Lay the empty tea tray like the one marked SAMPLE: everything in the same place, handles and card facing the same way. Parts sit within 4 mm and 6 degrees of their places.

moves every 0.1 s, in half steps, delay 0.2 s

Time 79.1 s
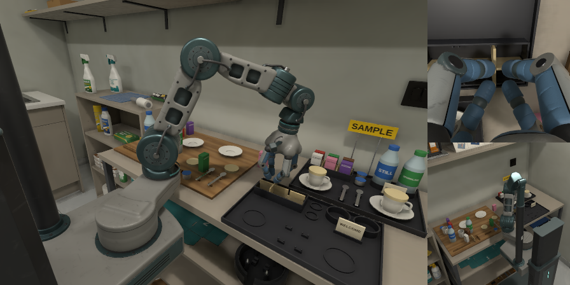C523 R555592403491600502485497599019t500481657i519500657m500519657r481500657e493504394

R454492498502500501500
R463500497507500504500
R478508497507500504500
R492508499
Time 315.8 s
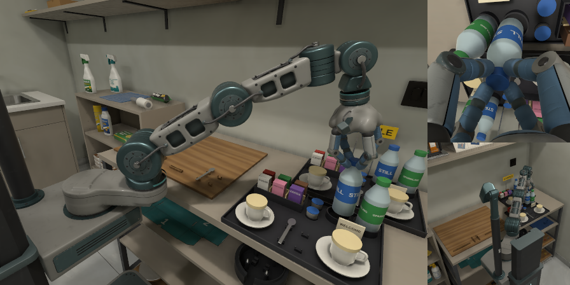C523 R598564376527596500494502600023t500479657i521500657m500521657r477500657e515531379

R499504497502500501500i472498484r528498485
Ri472498484r528498485
Ri472498484r528498485
Ri472498483m499471481r528498484
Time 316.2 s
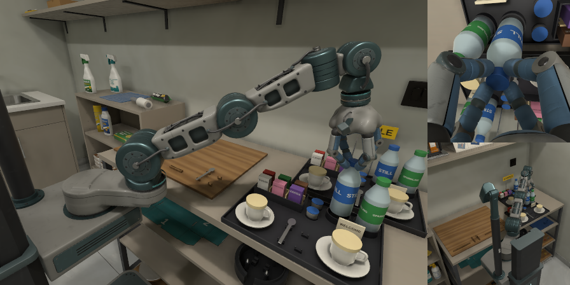C523 R598565376526597501494500600023t500479657i521500657m500521657r477500657e518536378

Ri472498483r528498484
R500500500i472498484r528498485e496496499
R501504498t500519490i472498484r528498485e490484497
R499514496i472498484r528498485e489476496
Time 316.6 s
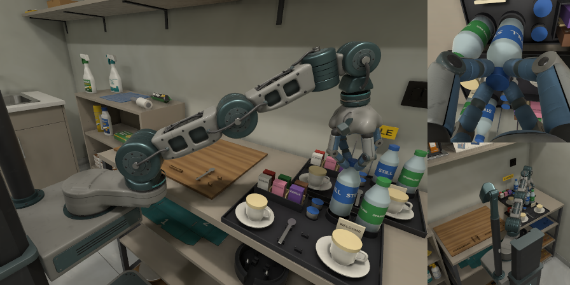C523 R598565376526597501494500600023t500479657i521500657m500521657r477500657e518536377

R499524497i472498484r528498485e489482496
R498530499500500500500i472498484m499471482r528498485
R498526499i472498484m499471482r528498485
R498518499i472498484m499471482r528498485
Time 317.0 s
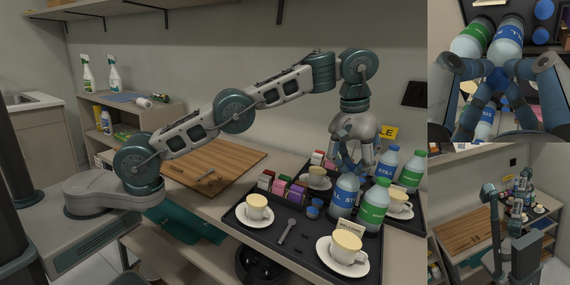C523 R599570375526597502494500600023t500479657i521500657m500521657r477500657e516533376

Ri472498484m499471482r528498485
Ri472498484m499471482r528498485
Ri472498484m499471482r528498485
Ri472498484m499471482r528498485
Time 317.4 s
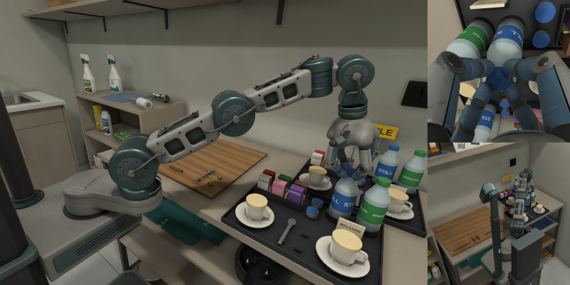C523 R598572375526597502494500600023t500479657i521500657m500521657r477500657e515534376

R499504502t500510495i485499493m500484492r515499493
Rt500499500i501500500m500501500r501500500
Rt500498500i502500500m500502500r498500500
Rt500496500i504500500m500504500r496500500
Rt500493500i507500500m500507500r494500500
Rt500493500i507500500m500507500r494500500
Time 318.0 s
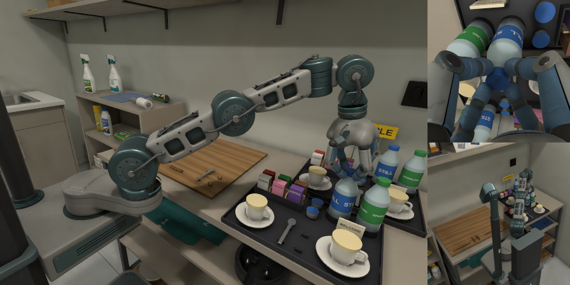C523 R598572375526597502494500600028t500477657i523500657m500523657r475500658e515534376

Rt500496500i504500500m500504500r497500500
hold
Rr501500500
Re495498488
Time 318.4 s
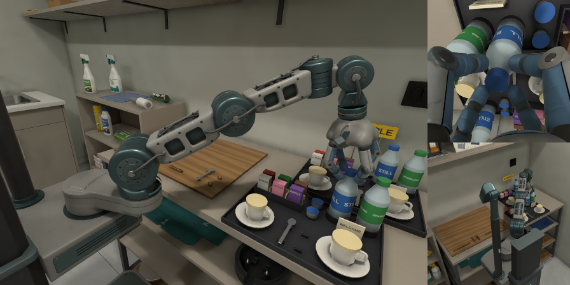C523 R598572375526597502494500600041t500470657i529500657m500530657r469500658e515534376

Re493498477
Re494500473
Re495498475
R501490503
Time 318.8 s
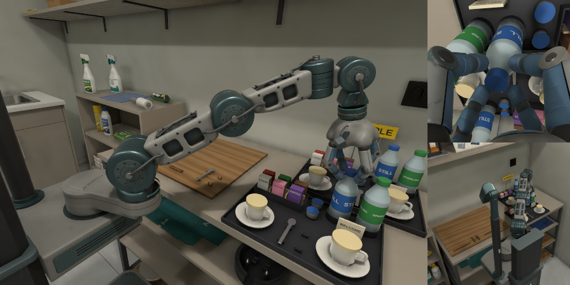C523 R598573375526597501494500600041t500470657i529500657m500530657r470500658e514533373

R499474497
R495466503
R484470505
R465474504501500503500
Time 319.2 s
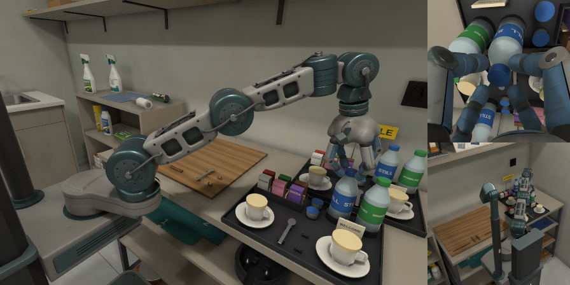C523 R598568376526597502494500600041t500470657i529500657m500530657r470500658e514532372

R446482510501500504500e440432485
R429490517501498504500
R409494524499498504500
R394496523498498506500
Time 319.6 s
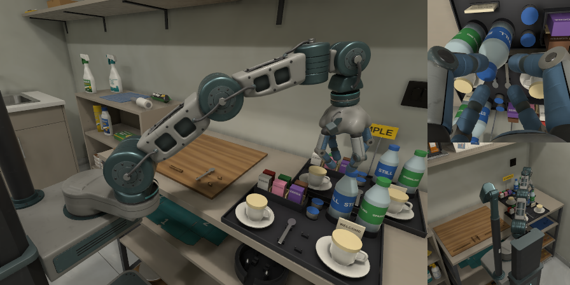C523 R588565378524597502494500600041t500470657i529500657m500530657r470500658e503519370

R388500528500498506500
R390502528499498508500
R390504528499498508500
R390506535499498508500
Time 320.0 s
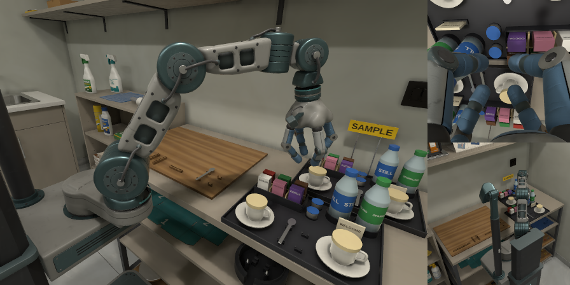C523 R565564383521598501493500600041t500470657i529500657m500530657r470500658e481506366

R392508537499498508500
R393510540499498508500
R394512542501498509500
R396514545501498509500
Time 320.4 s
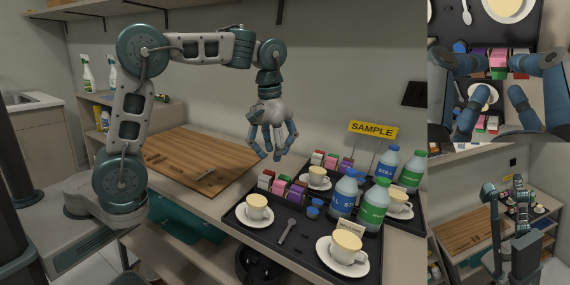C523 R542566391517598501491500600041t500470657i529500657m500530657r470500658e464500363

R399516548501498511500
R403520555501498511500
R405526560501498511500
R411532564501496511500
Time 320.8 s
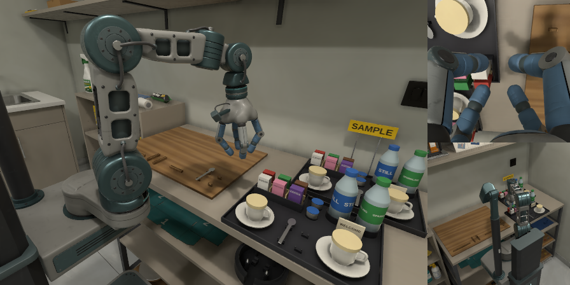C523 R520569401512599502490499599041t500470657i529500657m500530657r470500658e453499359

R419538571501496511500
R430548574498496512500
R445562575496498511500
R461572570497498510500
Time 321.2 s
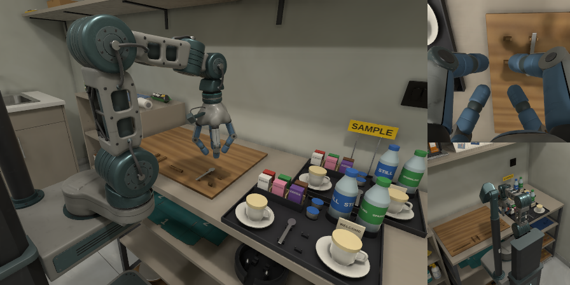C523 R503577414506600502488499599041t500470657i529500657m500530657r470500658e453499360

R476574549499498508500
R488568530500498506500
R496556513e522508524
R499540504
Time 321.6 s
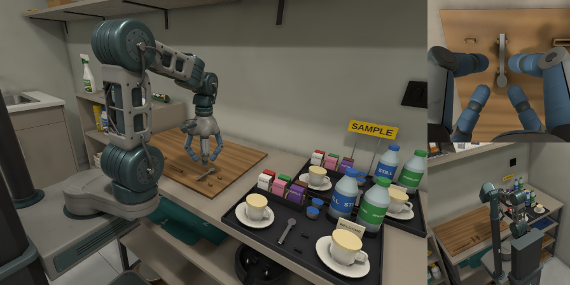C523 R497593425500600500487500599041t500470657i529500657m500530657r470500658e459499370

R501518498
hold
hold
hold
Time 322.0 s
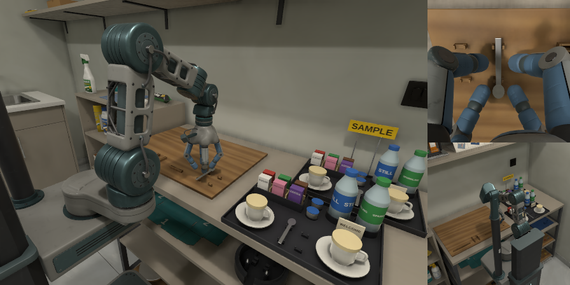C523 R497598426500600500486500599041t500470657i529500657m500530657r470500658e461500372

R500508500t500505500i495500500m500496500r505500500
R499518502
R499524502t500505500i495500500r505500500
R499526502t500505500i495500500m500496500r505500500
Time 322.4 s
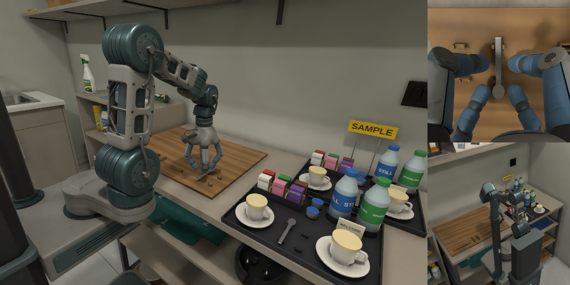C523 R497600426500600500486500599034t500474657i526500658m500527657r473500658e462500373

R500522500t500505500i495500500m500496500r505500500
R500518500t500505500i495500500m500496500r505500500
Rt500505500i495500500m500496500r505500500
Rt500505500i495500500m500496501r505500500
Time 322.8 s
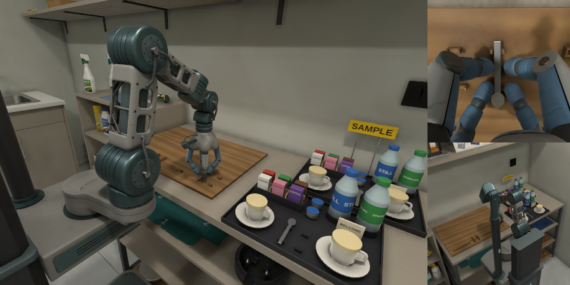C523 R497604426500600500486500599024t500480657i521500658m500523657r479500658e463501375

Rt500505500i495500500m500496501r505500500
Rt500505500i495500500m500495500r505500500
Rt500505500i495500500m500494500r506500500
Rt500505500i495500500m500494500r506500500
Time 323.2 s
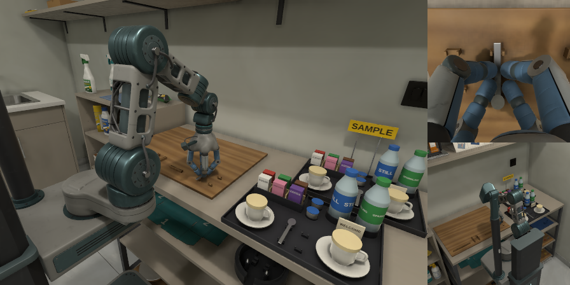C523 R497605426500600500486500599013t500486658i515500658m500518658r485500658e463501375

Rt500505500i495500500m500495500r506500500
Rt500500499i494500500m500494500r506500500
Rt500500499i494500499m500494499r506500499
Ri497500499m500493499r504500498
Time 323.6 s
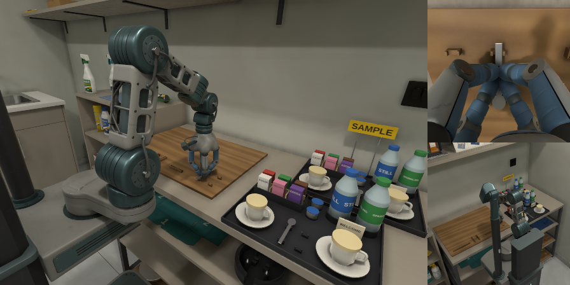C523 R497605426500600500486500599006t500488659i512500659m500513658r489500659e463501375

Rt500505498i493500496m500495497r507500496
Rt500508496i489500493m500490494r512500493
Rt500508496i487500493m500489493r514500493
R500500500
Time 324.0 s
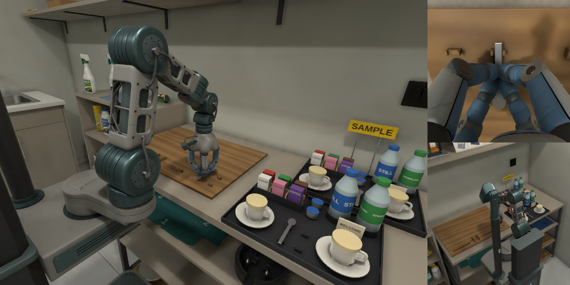C523 R497605426500600500487500599004t500488658i511500659m500512659r489500659e463501375

R500496500
R500484500
R503474499
R506466494
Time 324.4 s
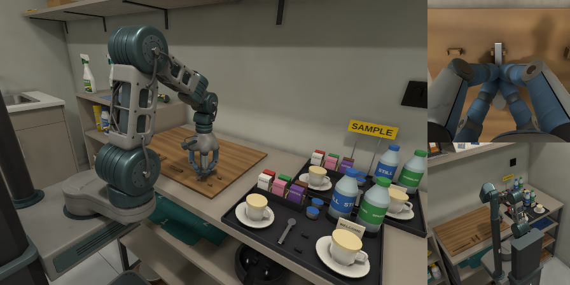C523 R497603426500600500486500599005t500488658i511500659m500512658r489500659e463501374

R516462484
R530462465
R546464447
R562466431
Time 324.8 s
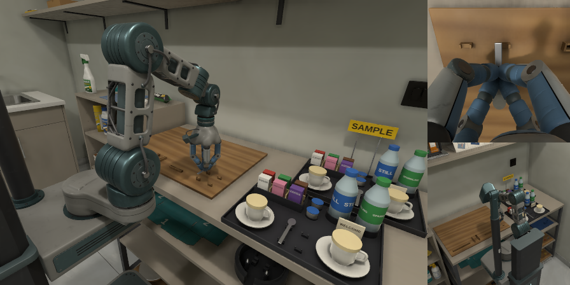C523 R500596422500600500486500599005t500488658i511500659m500512658r489500659e461500370

R568470423
R572476418
R575480417
R575484415
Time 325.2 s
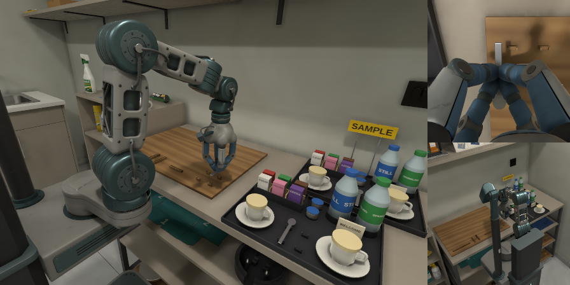C523 R514589407500600501486499599005t500488658i511500659m500512658r489500659e461500364

R575488417498498499500
R575492417
R575496417e540514481
R575500415
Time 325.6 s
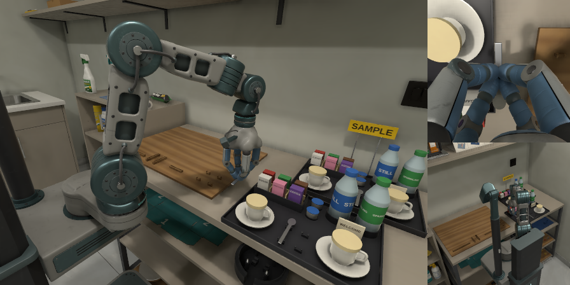C523 R530586389499600500485500599005t500488658i511500659m500512658r489500659e466501362

R575504415
R577510417
R574516419
R572526418
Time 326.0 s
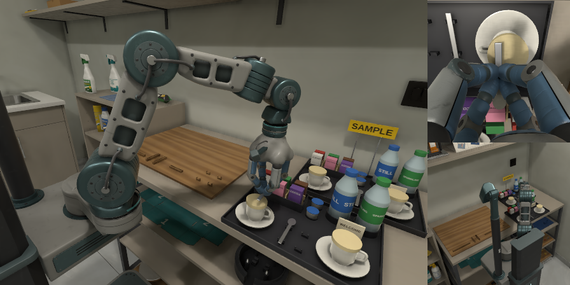C523 R546587371499600500485500599005t500488658i511500659m500512658r489500659e477506358

R568536425
R556546442
R540552458
R524548478
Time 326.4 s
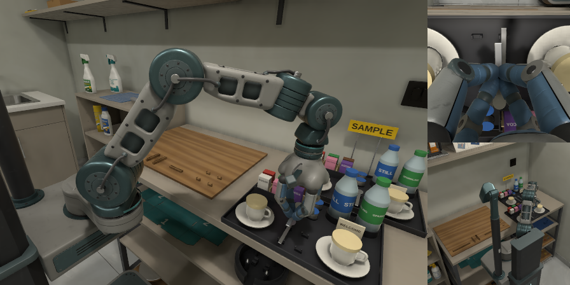C523 R560594354499600500486500599005t500488658i511500659m500512658r489500659e490513353

R511538491
R503522499
hold
hold
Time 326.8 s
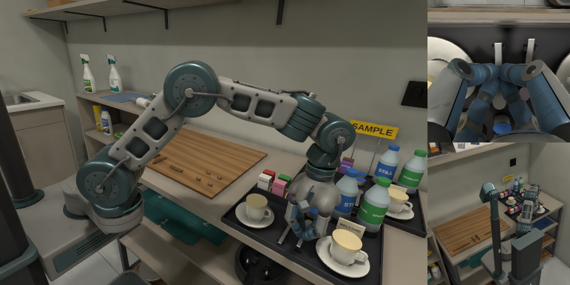C523 R563603351500600500485500599005t500488658i511500659m500512658r489500659e494517352

hold
hold
R502506501
R502512501498502499500
R502516501
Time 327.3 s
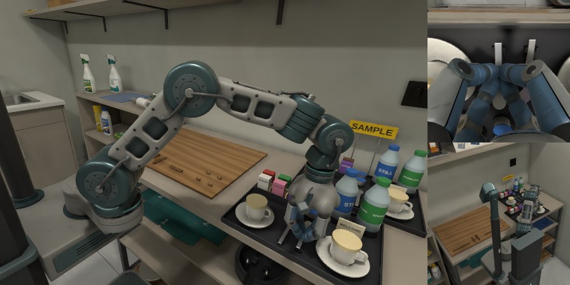C523 R563603351500600500486500599005t500488658i511500659m500512658r489500659e494517352

R501518503
R500512500
hold
hold
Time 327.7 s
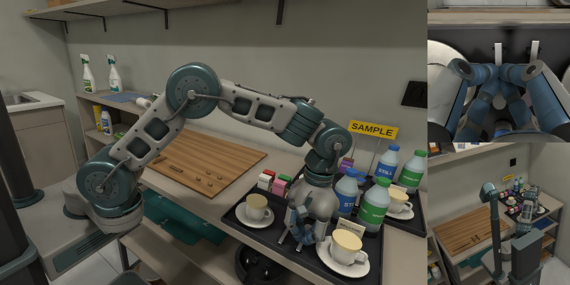C523 R564606351500600499486501599005t500488658i511500659m500512658r489500659e495517353

Rr513500493
Rt500503498i493500496m500494496r507500495
Rt500495499i503500498m500503498r496500497
Rt500490499i510500498m500510499r489500498
Rt500490500i511500499m500510500r489500499
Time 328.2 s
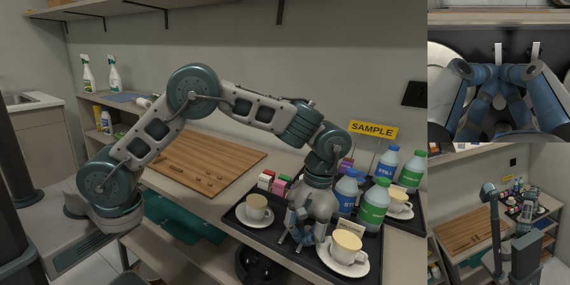C523 R564606351500600499486501599006t500487657i512500658m500512658r489500658e495517353

hold
hold
hold
R500498500
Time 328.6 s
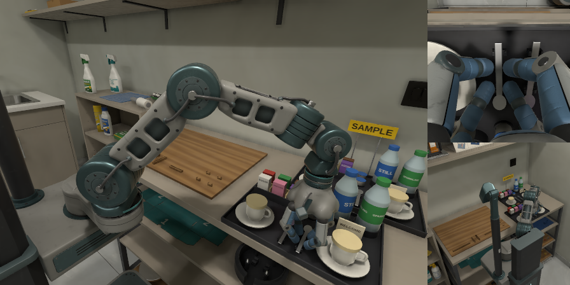C523 R564606351500600499486501599025t500478657i522500657m500522658r478500657e495517353

R500486500e495504494
R498470499e491498495
R494458494502502501500
R488450486502504501500
R479442468500508500500
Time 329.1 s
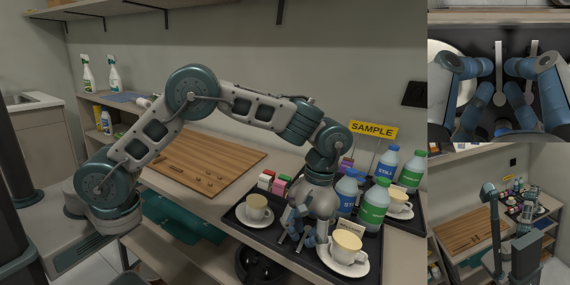C523 R563602351500600499487501599026t500477657i522500657m500522658r478500657e493517352

R467436452500512500500
R457436442502512501500
R454440439502512501500
R457450442500512500500
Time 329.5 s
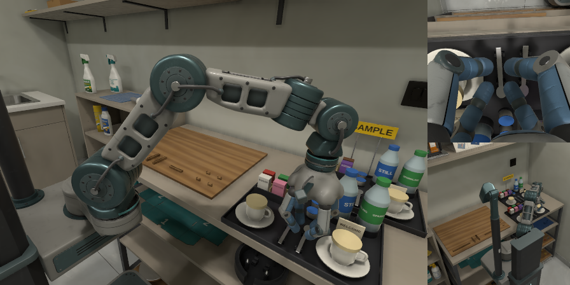C523 R558590343501600500493500600026t500477657i522500657m500522658r478500657e485511348

R464460449499512502500
R472478462499510502500
R481490473500506500500
R490498486500504500500
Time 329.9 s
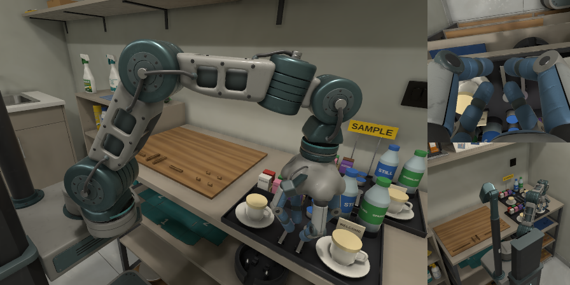C523 R550580332500600500502500600026t500477657i522500657m500522658r478500657e478508343

hold
hold
R500500500
hold
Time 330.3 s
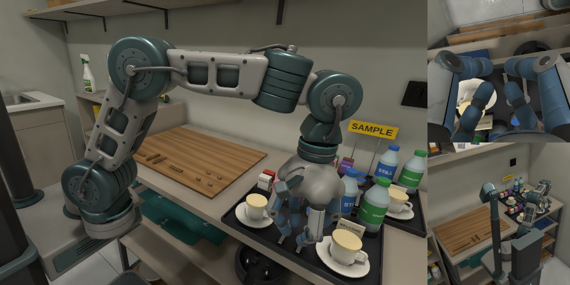C523 R548579329500600500504500600026t500477657i522500657m500522658r478500657e477507343

hold
hold
hold
hold
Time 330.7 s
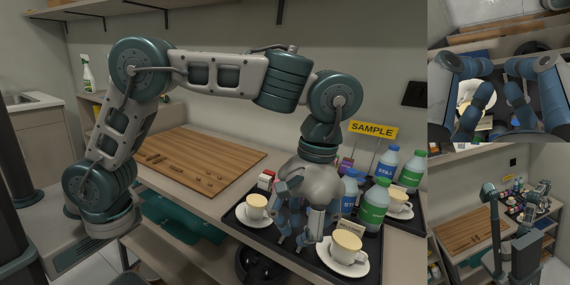C523 R548579329500600500504500600026t500477657i522500657m500522658r478500657e477507343

hold
hold
hold
hold
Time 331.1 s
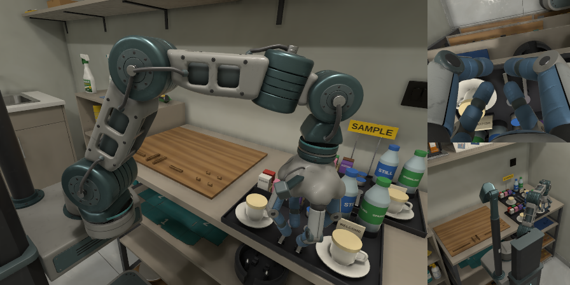C523 R548579329500600500504500600026t500477657i522500657m500522658r478500657e477507343

done
